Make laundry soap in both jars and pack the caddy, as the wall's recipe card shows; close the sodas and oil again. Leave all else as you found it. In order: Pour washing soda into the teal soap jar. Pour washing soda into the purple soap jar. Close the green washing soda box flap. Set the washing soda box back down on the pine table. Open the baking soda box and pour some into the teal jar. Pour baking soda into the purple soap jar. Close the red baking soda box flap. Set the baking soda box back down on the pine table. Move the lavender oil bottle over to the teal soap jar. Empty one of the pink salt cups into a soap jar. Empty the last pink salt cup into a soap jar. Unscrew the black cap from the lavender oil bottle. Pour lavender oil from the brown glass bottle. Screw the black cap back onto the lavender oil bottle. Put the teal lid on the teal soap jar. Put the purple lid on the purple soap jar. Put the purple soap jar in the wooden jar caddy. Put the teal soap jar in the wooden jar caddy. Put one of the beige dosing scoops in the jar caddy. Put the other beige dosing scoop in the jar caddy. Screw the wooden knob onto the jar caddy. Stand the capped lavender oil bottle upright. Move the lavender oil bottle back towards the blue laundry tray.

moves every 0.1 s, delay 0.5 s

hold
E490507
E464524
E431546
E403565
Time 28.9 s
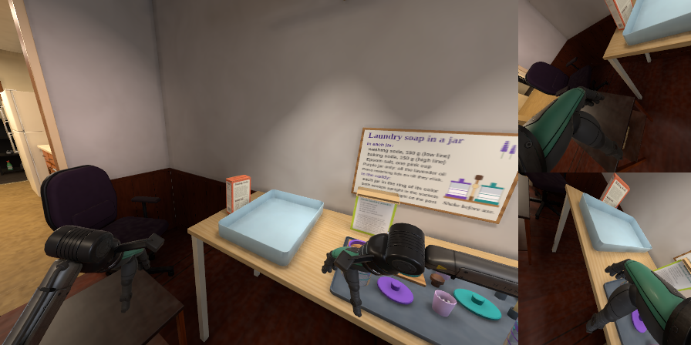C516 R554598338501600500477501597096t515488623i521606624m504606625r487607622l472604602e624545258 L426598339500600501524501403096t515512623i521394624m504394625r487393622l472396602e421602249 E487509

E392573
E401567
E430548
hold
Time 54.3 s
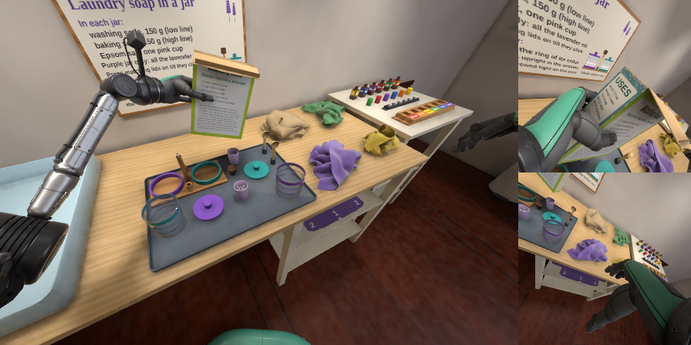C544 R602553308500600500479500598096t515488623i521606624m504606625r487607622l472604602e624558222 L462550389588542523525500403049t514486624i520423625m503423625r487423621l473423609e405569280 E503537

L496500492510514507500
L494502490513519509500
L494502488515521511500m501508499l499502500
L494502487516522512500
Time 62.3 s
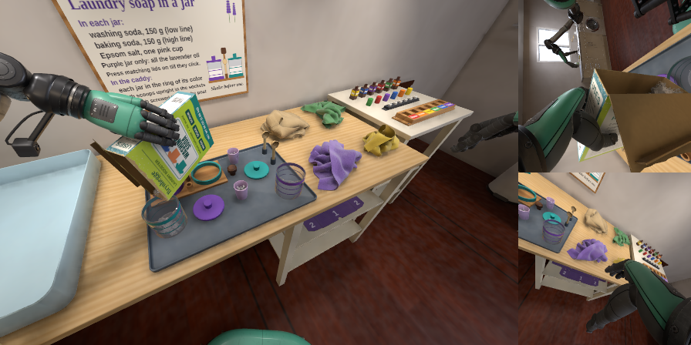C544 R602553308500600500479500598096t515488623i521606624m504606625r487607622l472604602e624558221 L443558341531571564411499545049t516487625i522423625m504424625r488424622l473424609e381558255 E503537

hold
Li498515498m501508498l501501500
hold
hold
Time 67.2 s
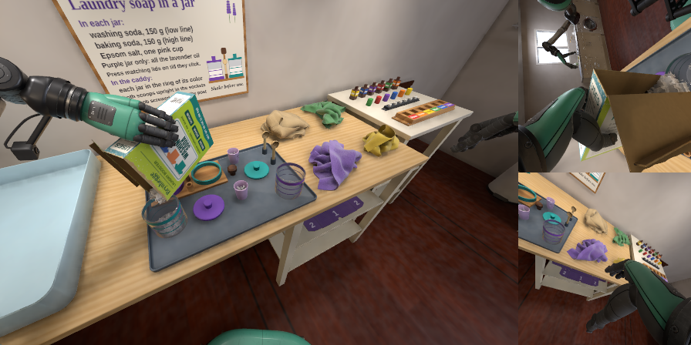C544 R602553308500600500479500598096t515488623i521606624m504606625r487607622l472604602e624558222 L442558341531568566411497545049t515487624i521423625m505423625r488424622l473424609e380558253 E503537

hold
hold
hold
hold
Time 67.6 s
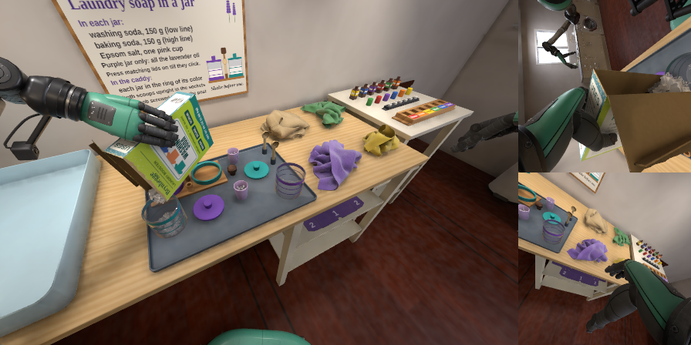C544 R602553308500600500479500598096t515488623i521606624m504606625r487607622l472604602e624558221 L442558341531568566411497545049t515487624i521423625m505423625r488424622l473424609e380558253 E503537

L502497503
L506498512
L504498507
L493497482
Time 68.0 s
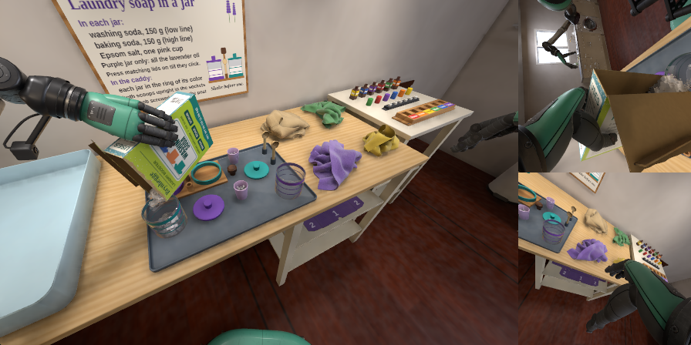C544 R602553308500600500479500598096t515488623i521606624m504606625r487607622l472604602e624558221 L442558341531568566411497545049t515487624i521423625m505423625r488424622l473424609e380558253 E503537

L491497477
L503497504
L508497517
L499498495
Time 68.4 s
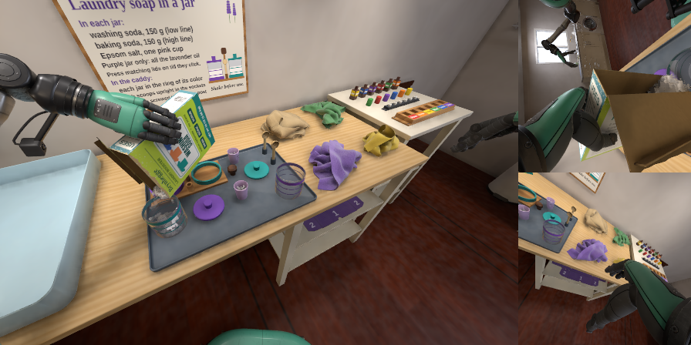C544 R602553308500600500479500598096t515488623i521606624m504606625r487607622l472604602e624558221 L443558344531568566411497545049t515487624i521423625m505423625r488424622l473424609e381559256 E503537

L494498483m500508498r501505498l499501500
L503497503
L508496514
L499497493r500503499l500501500
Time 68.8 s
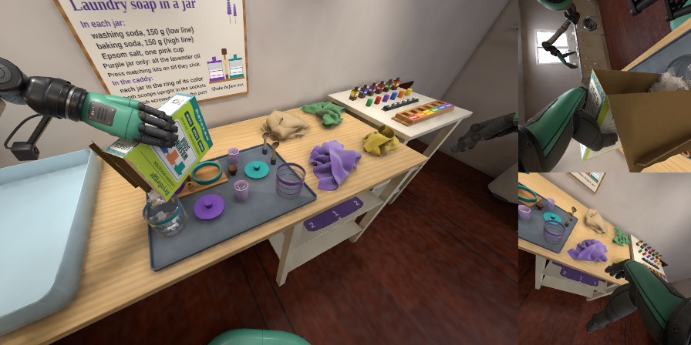C544 R602553308500600500479500598096t515488623i521606624m504606625r487607622l472604602e624558222 L443558343531568567411497545049t516487624i521423625m504423625r488424622l473424609e381558256 E503537

L494499483
L503497505
L508496515
L498497493
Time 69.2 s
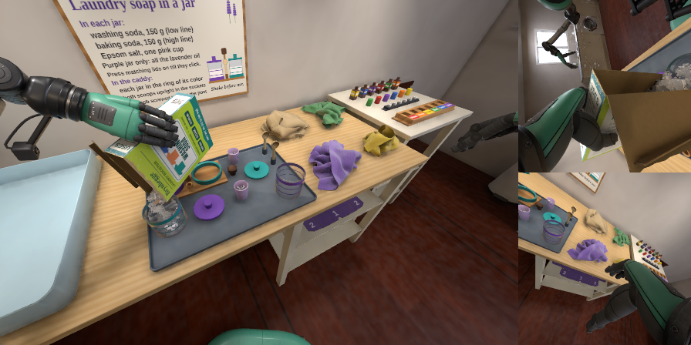C544 R602553308500600500479500598096t515488623i521606624m504606625r487607622l472604602e624558222 L443557343531568567411497545049t516487624i521423625m504423625r488424621l472425609e381558256 E503537

L492499478
L498497491
L504496507
L504498509
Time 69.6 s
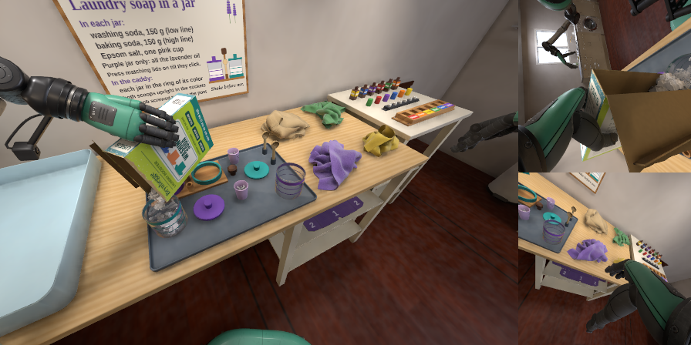C544 R602553308500600500479500598096t515488623i521606624m504606625r487607622l472604602e624558222 L444557343531568567411497545049t516487624i521423625m504423625r488424621l473425609e381557255 E503537

L503499504
hold
hold
hold
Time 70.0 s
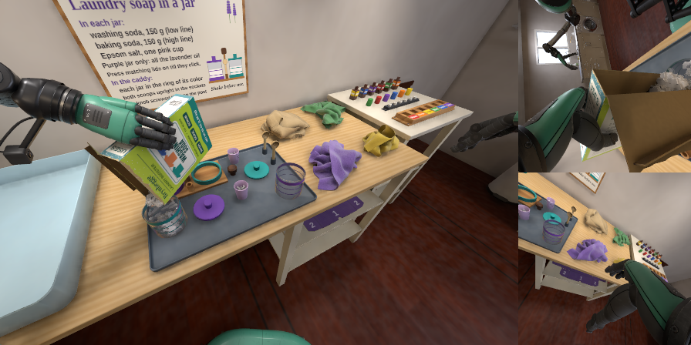C544 R602553308500600500479500598096t515488623i521606624m504606625r487607622l472604602e624558222 L442557340531568567411496545049t516487624i521423625m504423625r488424621l473425609e379556252 E503537

Lt496468493l501501500
L501498499
hold
hold
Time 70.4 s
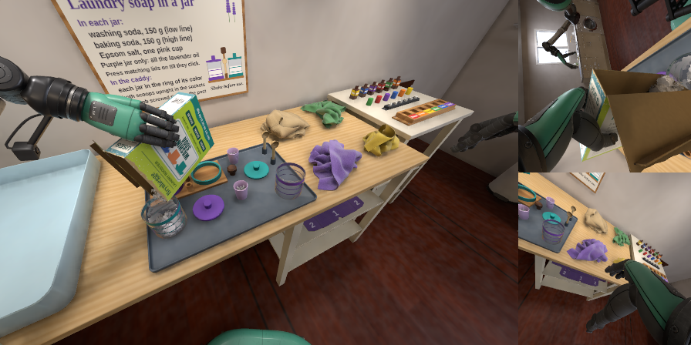C544 R602553308500600500479500598096t515488623i521606624m504606625r487607622l472604602e624558221 L443558341531568566411497545049t516487624i521423625m504423625r488424621l473425609e379556252 E503537

hold
hold
L502497504
L506498514
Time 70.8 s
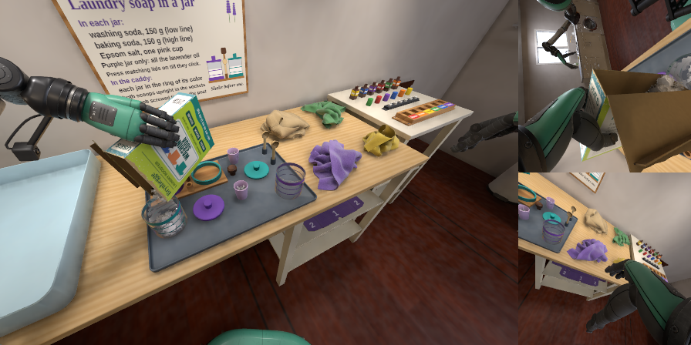C544 R602553308500600500479500598096t515488623i521606624m504606625r487607622l472604602e624558221 L443558340531568566411497545049t516487625i521423625m504423625r488424621l473425609e379556252 E503537

L504498507
L492498481
L490497475
L503496505
L509497519
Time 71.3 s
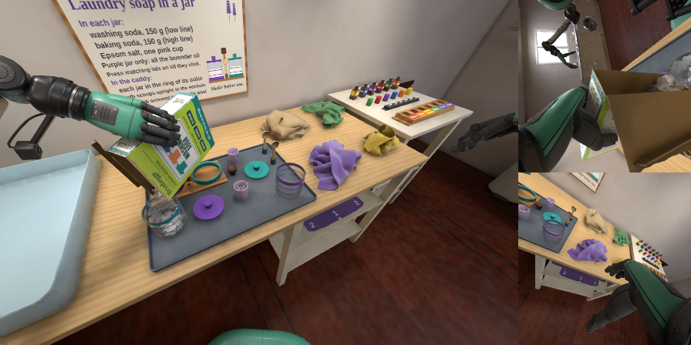C544 R602553308500600500479500598096t515488623i521606624m504606625r487607622l472604602e624558222 L444558343531568567411497545049t516487625i521423625m504423625r488424621l473425609e381557256 E503537

L498498494
L492499481
L503496505
L508496517
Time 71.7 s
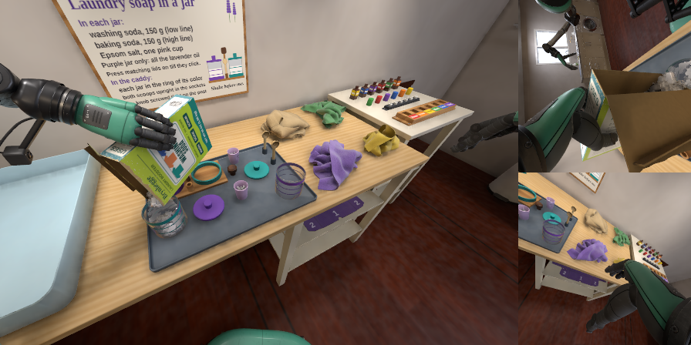C544 R602553308500600500479500598096t515488623i521606624m504606625r487607622l472604602e624558223 L443558341531568567411497545049t516487625i521423625m504423625r488424621l473425609e379556253 E503537

L497498493
L490499477
L498497491
L505496508
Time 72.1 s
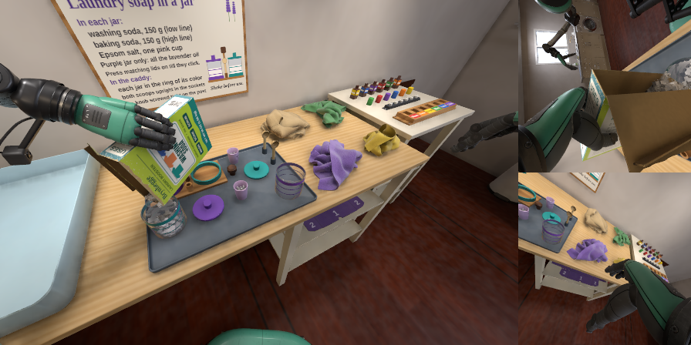C544 R602553308500600500479500598096t515488623i521606624m504606625r487607622l472604602e624558222 L443558341531568567411497545049t516487625i521423625m504423625r488424621l473425609e379555253 E503537

L505498511
hold
hold
hold
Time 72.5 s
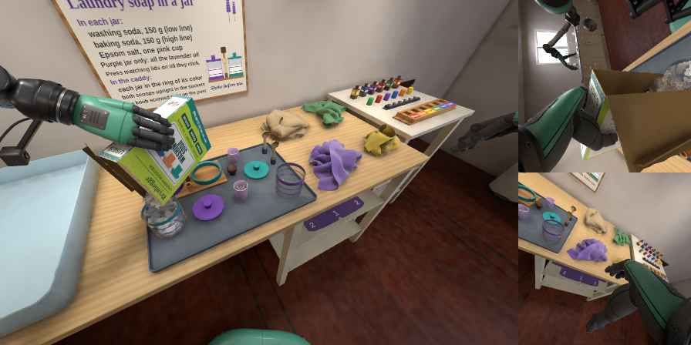C544 R602553308500600500479500598096t515488623i521606624m504606625r487607622l472604602e624558222 L442558338531568567411496545049t516487625i521423625m504423625r488424621l473425609e377553249 E503537

hold
hold
L500498500
hold
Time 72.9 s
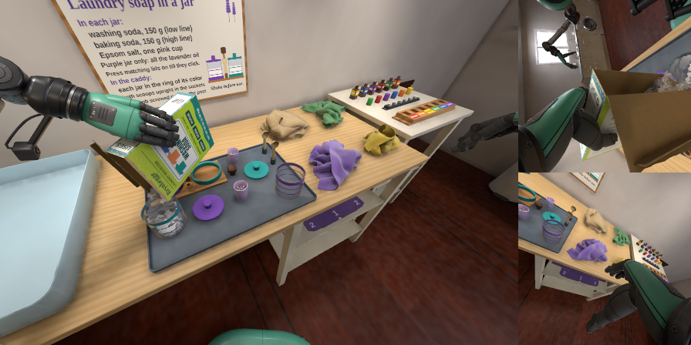C545 R602553308500600500479500598096t515488623i521606624m504606625r487607622l472604602e624558221 L443558341531568566411497545049t516487625i521423625m504423625r488424621l473425609e378554251 E503537

L499497499
hold
hold
hold
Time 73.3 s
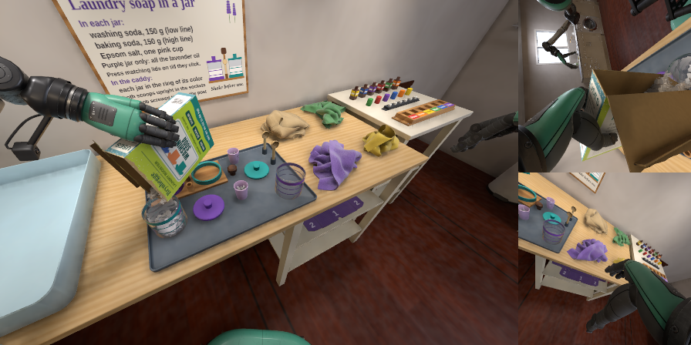C544 R602553308500600500479500598096t515488623i521606624m504606625r487607622l472604602e624558221 L443558341531568567411497545049t516487625i521423625m504423625r488424621l473425609e378554252 E503537

L499497497503500499500
L498496495504500498500
L497495494505500498500t495469492r500503500
L497495494505500498500
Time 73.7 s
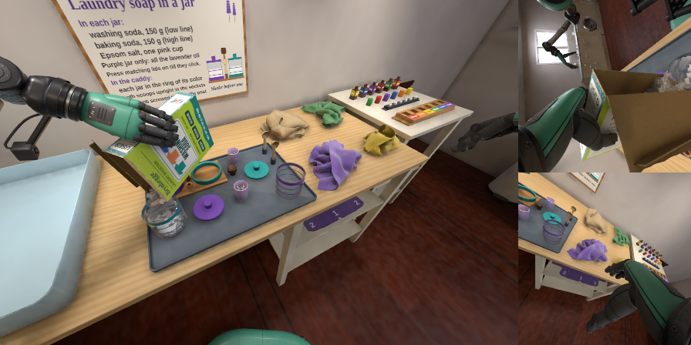C544 R602553308500600500479500598096t515488623i521606624m504606625r487607622l472604602e624558221 L442558341531568567411497545049t516487625i521423625m504423625r488424621l473425609e378554252 E503537

L499496496
hold
hold
hold
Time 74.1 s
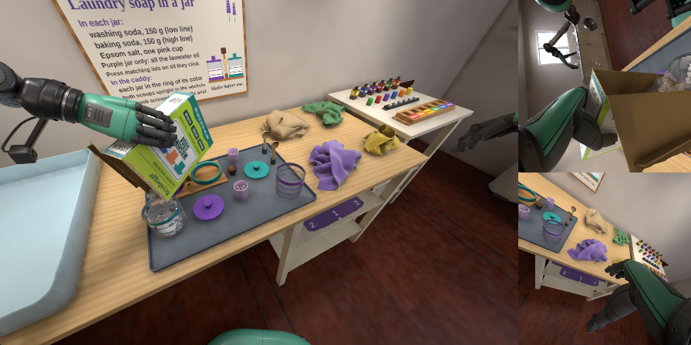C544 R602553308500600500479500598096t515488623i521606624m504606625r487607622l472604602e624558221 L442557339532565569411496545049t516487625i521423625m504423625r488424621l473425609e377553248 E503537

hold
L502497504
L505498513
L502498505
L492498480
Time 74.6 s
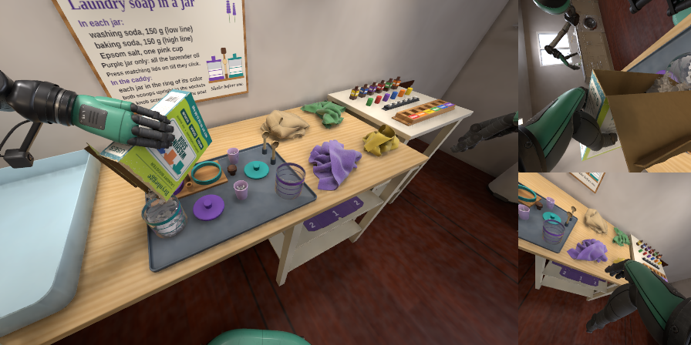C544 R602553308500600500479500598096t515488623i521606624m504606625r487607622l472604602e624558221 L441557338533563570411496545049t515487625i521423625m504423625r488424621l473425609e376553247 E503537

L492497480
L505497508
L507497516
L496495492502500499500
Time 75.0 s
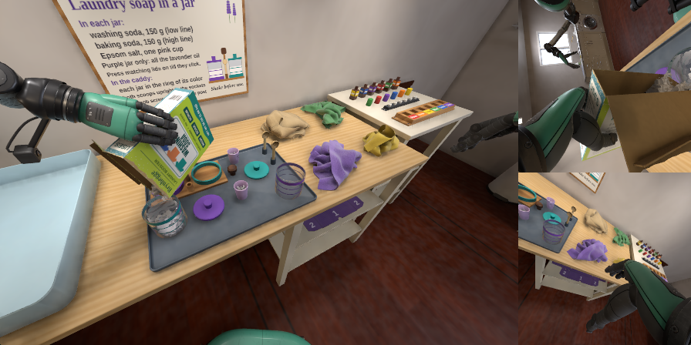C544 R602553308500600500479500598096t515488623i521606624m504606625r487607622l472604602e624558221 L442557341533563570411496545049t515487624i521423625m504423625r488424621l473425609e377554250 E503537

L494498484
L505498507501501500500t497469493l500501500
L506498514
L497486495504500500500
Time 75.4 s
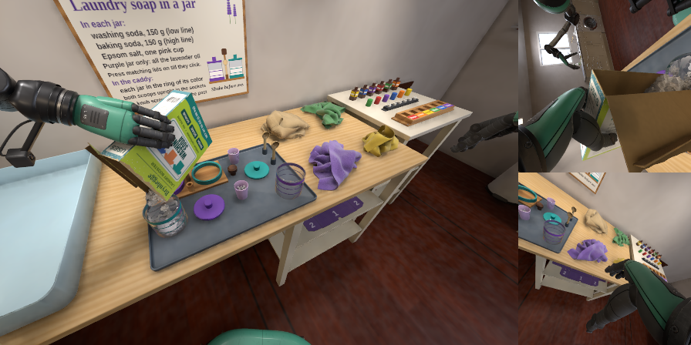C544 R602553308500600500479500598096t515488623i521606624m504606625r487607622l472604602e624558222 L442556341533563570411496545049t514487624i521423625m504423625r488424621l473424609e376551249 E503537

L495496487502500500500
L506503506500500500500
L507503512
L497496495
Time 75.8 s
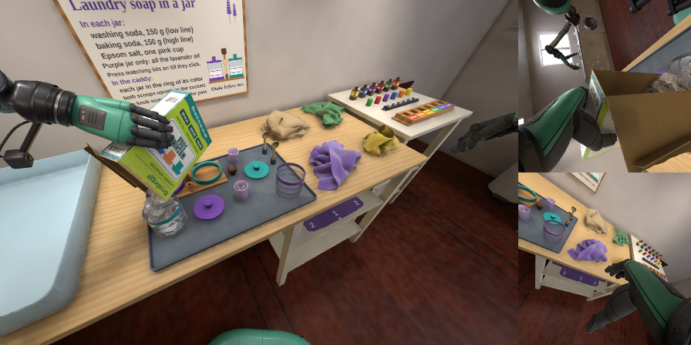C544 R602553308500600500479500598096t515488623i521606624m504606625r487607622l472604602e624558222 L442556341534563570411497546049t515487624i521423625m504423625r488424621l473424609e375548248 E503537

L493498484
L499497488501501501500t498469493
hold
hold
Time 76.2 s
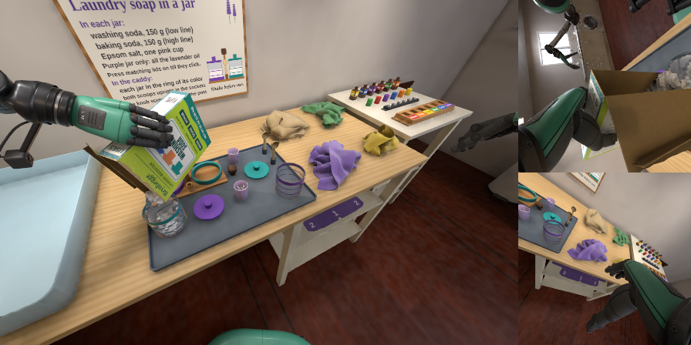C544 R602553308500600500479500598096t515488623i521606624m504606625r487607622l472604602e624558222 L442556341533563571411497545049t515487624i521423625m504423625r488424621l473424609e375546247 E503537

hold
hold
hold
hold
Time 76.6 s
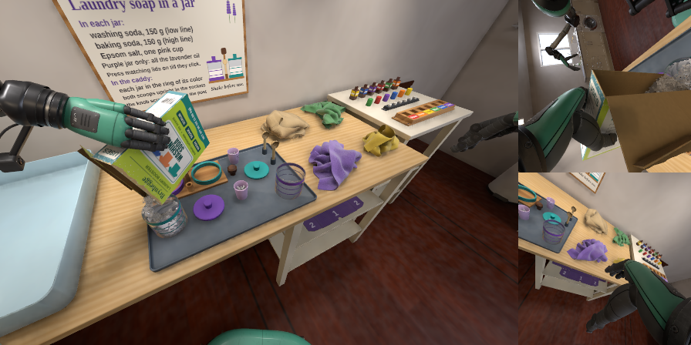C544 R602553308500600500479500598096t515488623i521606624m504606625r487607622l472604602e624558222 L440556336533563570411496546049t515487624i521423625m504423625r488424621l473424609e372534240 E503537

hold
hold
hold
hold
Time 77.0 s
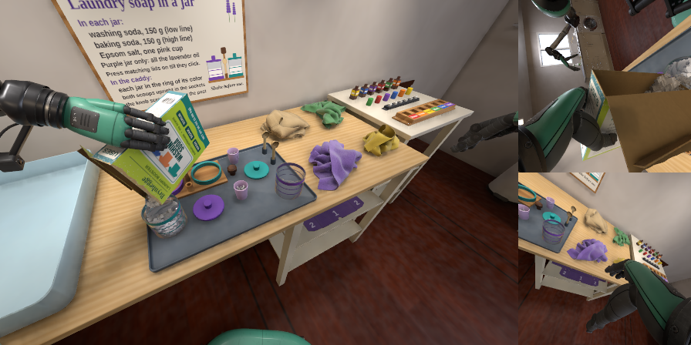C544 R602553308500600500479500598096t515488623i521606624m504606625r487607622l472604602e624558221 L440556336533563570411496546049t515487624i521423625m504423625r488424621l473424609e372534240 E503537

hold
Le502526505
L501498500e505542509
Le507541510
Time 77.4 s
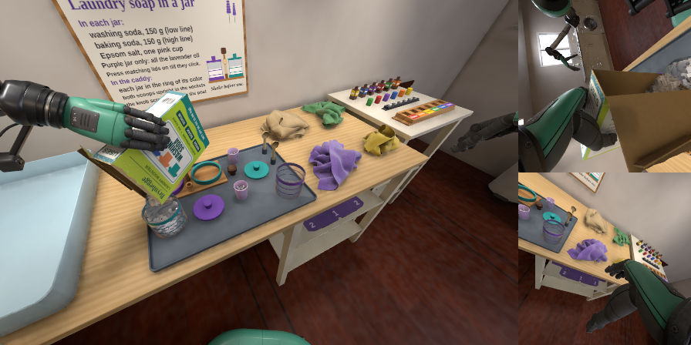C544 R602553308500600500479500598096t515488623i521606624m504606625r487607622l472604602e624558221 L440556336533563570411496546049t515487624i521423625m504423625r488424621l473424609e372534240 E503537

L501497500t499469493r500503500l499501500e510537511
Le514548513
L501498499501500499500e517543515
Le518536514
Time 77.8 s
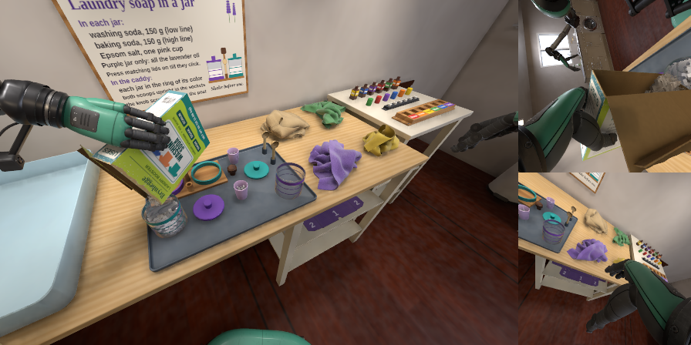C544 R602553308500600500479500598096t515488623i521606624m504606625r487607622l472604602e624558222 L440557336533563570411496546049t515487624i521423625m504423625r488424621l473424609e373543241 E503537

L501498499e521534515
Le516524512
Le508510506
Le504505504
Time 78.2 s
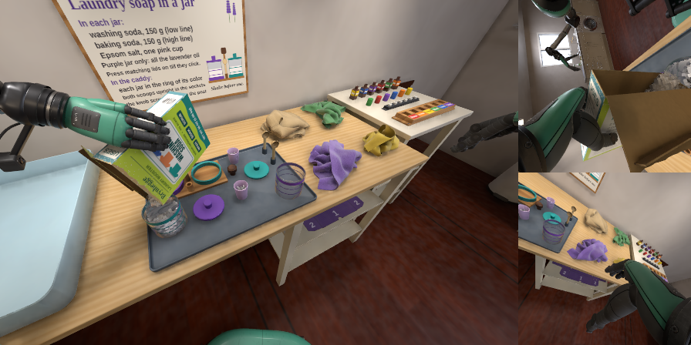C544 R602553308500600500479500598096t515488623i521606624m504606625r487607622l472604602e624558221 L440556336533563570411496545049t516487625i521423625m504423625r488424622l472425609e378559246 E503537

Lt497469493l501501500e504506504
Le504506504
Le505506504
Le505506504
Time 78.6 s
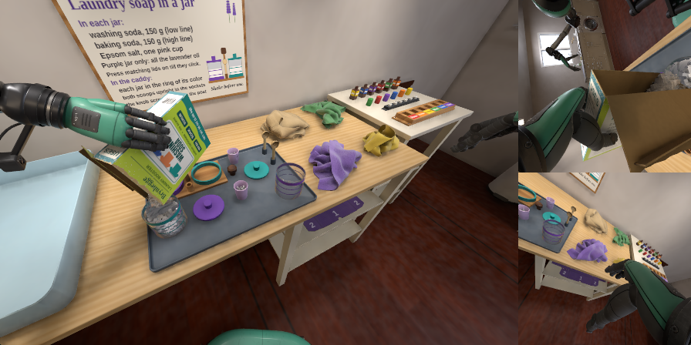C544 R602553308500600500479500598096t515488623i521606624m504606625r487607622l472604602e624558221 L440557336533563570411496545049t516487625i521423625m504423625r488424622l472425609e383568250 E503537

Le505506504
L501498501e505506506
L502498503
L504498504
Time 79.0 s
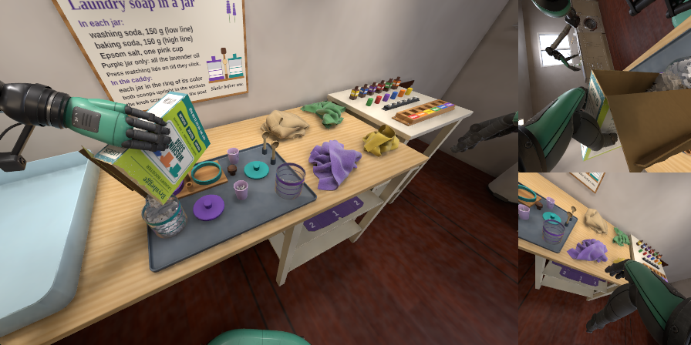C544 R602553308500600500479500598096t515488623i521606624m504606625r487607622l472604602e624558221 L440557336533563570411496545049t516487625i521423625m504423625r488424622l473425609e383567250 E503537

L503497504
L502497501
hold
L500498499
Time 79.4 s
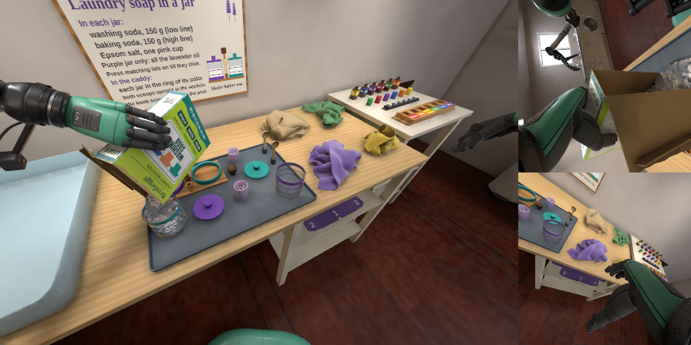C544 R602553307500600500479500598096t515488623i521606624m504606625r487607622l472604602e624558221 L440556337533563570411497545049t516487625i521423625m504423625r488424622l473425609e384569251 E503537

hold
hold
hold
hold
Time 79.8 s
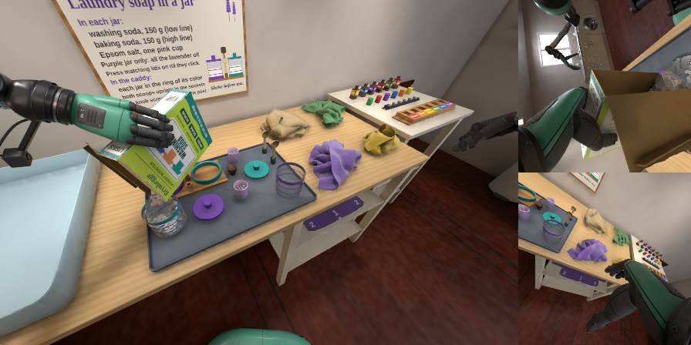C544 R602553307500600500479500598096t515488623i521606624m504606625r487607622l472604602e624558221 L441556338533563570411496545049t516487625i521423625m504423625r488424622l473425609e384568252 E503537

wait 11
L499498499
hold
hold
hold
L502498503
L506498512
L504498508
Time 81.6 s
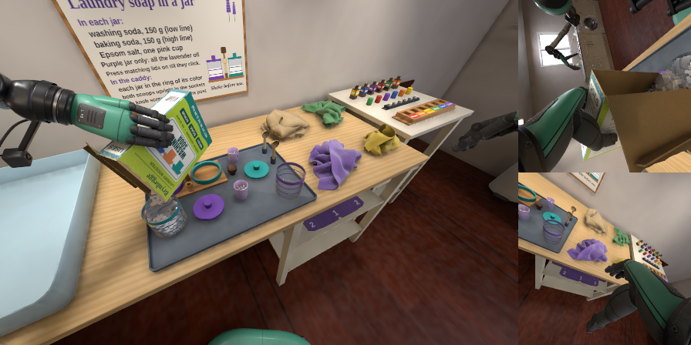C545 R602553307500600500479500598096t515488623i521606624m504606625r487607622l472604602e624558221 L441556338533563570411496545049t516487625i521423625m504423625r488424622l473425609e385568252 E503537

L495497485
L490497473
L497497489
L504498508
L505499510
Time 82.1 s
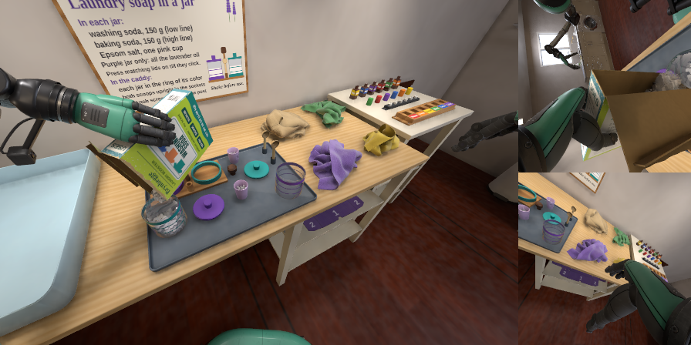C544 R602553307500600500479500598096t515488623i521606624m504606625r487607622l472604602e624558222 L442556342533563570411497545049t516487625i521423625m504423625r488424622l473425609e386568255 E503537

hold
hold
L500497498
hold
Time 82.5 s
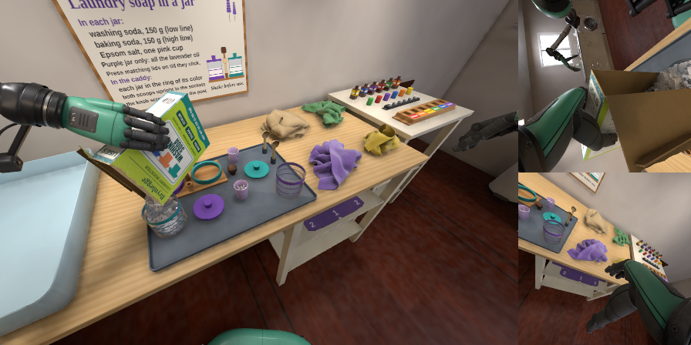C544 R602552308500600500479500598096t515488623i521606624m504606625r487607622l472604602e624558222 L440556337533563570411496545049t516487625i521423625m504423625r488424622l473425609e384568252 E503537

hold
L501498499
hold
hold
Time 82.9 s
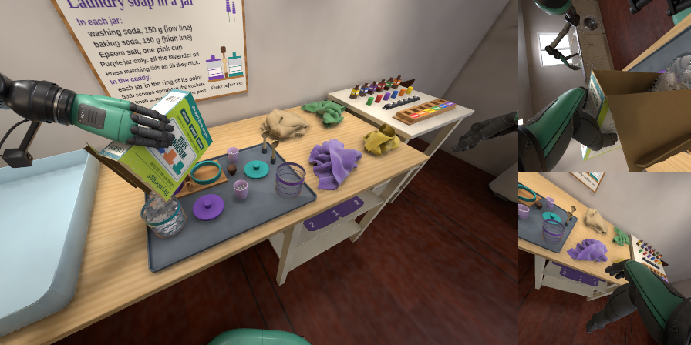C545 R602553307500600500479500598096t515488623i521606624m504606625r487607622l472604602e624558221 L441556338533563570411496545049t516487625i521423625m504423625r488424622l473425609e384568252 E503537

hold
hold
L502498503
L506498512
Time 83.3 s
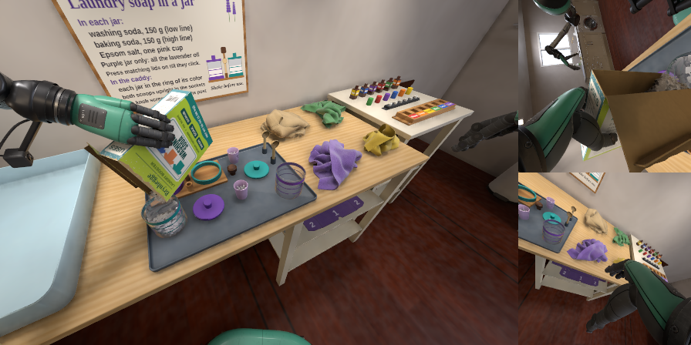C545 R602553307500600500479500598096t515488623i521606624m504606625r487607622l472604602e624558221 L441556338533563570411496545049t516487625i521423625m504423625r488424622l473425609e384568252 E503537

L504498509
L494497484
L490497475
L501497502
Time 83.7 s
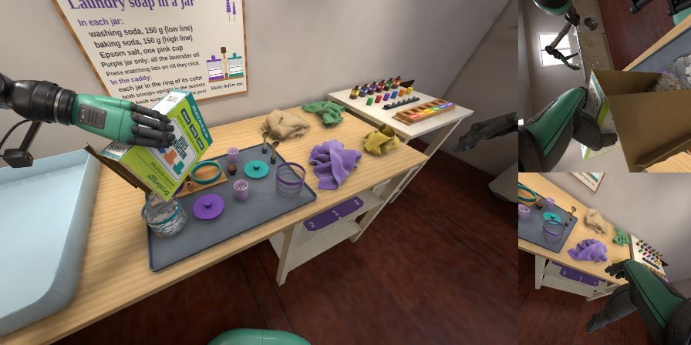C544 R602553307500600500479500598096t515488623i521606624m504606625r487607622l472604602e624558221 L441556338533563570411496545049t516487625i521423625m504423625r488424622l473425609e385568253 E503537

L508498519
L499499497
L491499477
L495497489
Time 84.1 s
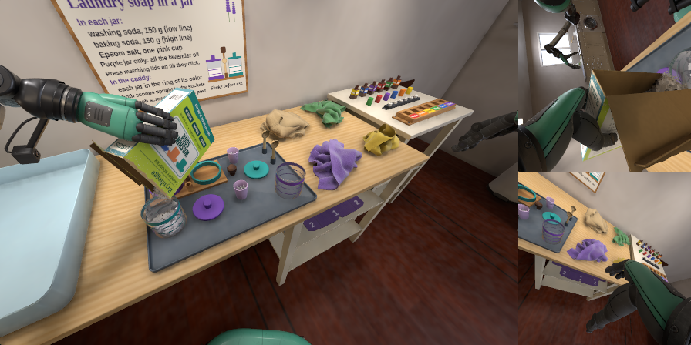C545 R602553307500600500480500598096t515488623i521606624m504606625r487607622l472604602e624558221 L441556337533563570411496545049t516487625i521423625m504423625r488424622l473425609e383568249 E503537

L503496507
L504498510
hold
hold
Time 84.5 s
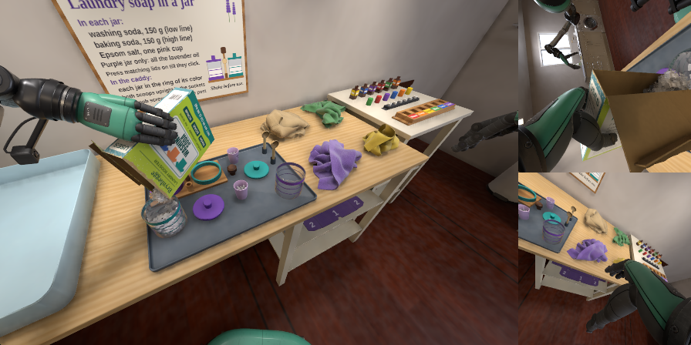C545 R602553307500600500480500598096t515488623i521606624m504606625r487607622l472604602e624558221 L441556336533563570411496545049t515487625i521423625m504423625r488424622l473425609e383568248 E503537

L500497498
hold
hold
L500499500
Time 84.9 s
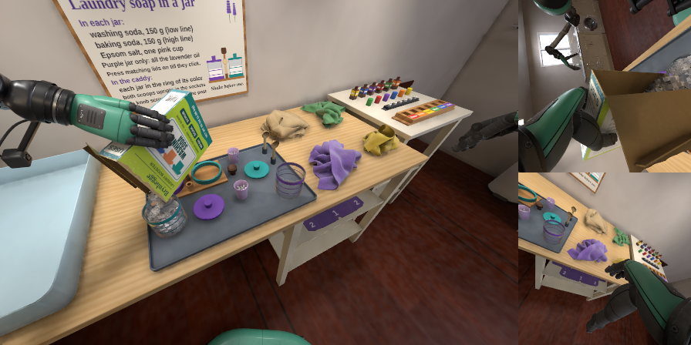C545 R602553307500600500479500598096t515488623i521606624m504606625r487607622l472604602e624558221 L441556338533563570411496545049t515487625i521423625m504423625r488424622l473425609e384567252 E503537

hold
hold
hold
hold
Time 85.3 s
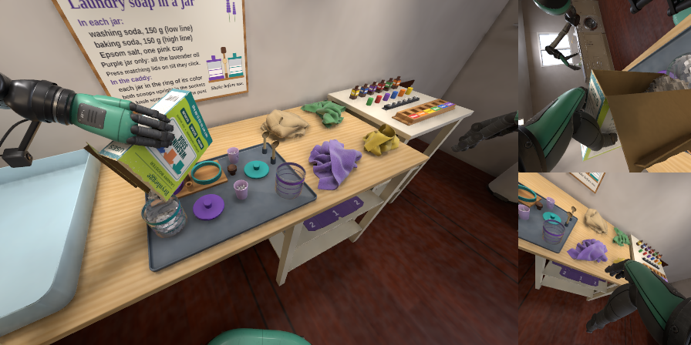C544 R602553308500600500479500598096t515488623i521606624m504606625r487607622l472604602e624558222 L441556338533563570411496545049t516487625i521423625m504423625r488424622l473425609e384567252 E503537

L502500504498501501500
L504503510493500503500
L508506518487499505500
L513508523484497507500
L523506523487491506500
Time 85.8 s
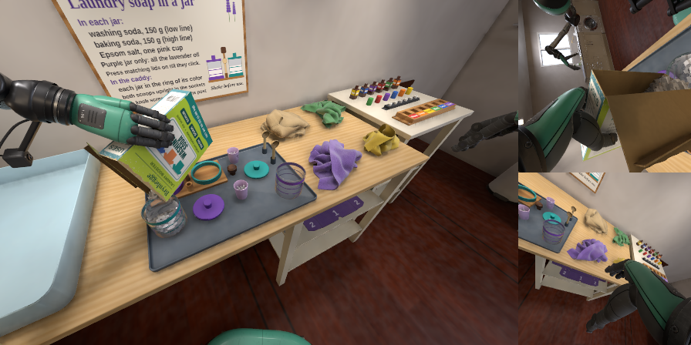C544 R602553307500600500479500598096t515488623i521606624m504606625r487607622l472604602e624558222 L441556338533563570411496545049t515487625i521423625m504423625r488424622l473425609e384567252 E503537

L531503521492483504500
L537500518497476502500
L542497516500471500500
L545496516502469500500
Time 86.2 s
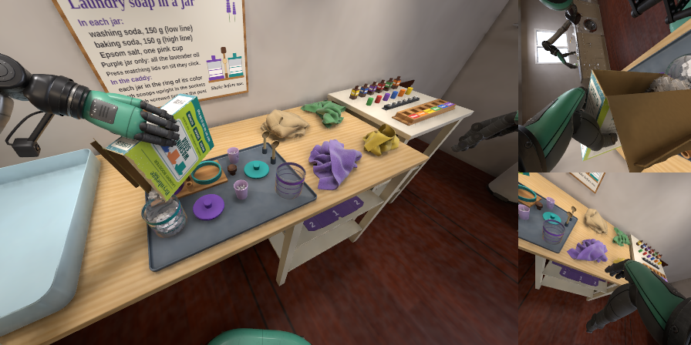C544 R602553308500600500479500598096t515488623i521606624m504606625r487607622l472604602e624558222 L444559344529575560411498545049t515487625i521423625m504423625r488424622l473425609e388563264 E503537

L545495516503469500500
L545495517504469500500
L545496517504470500500
L545496517504470500500
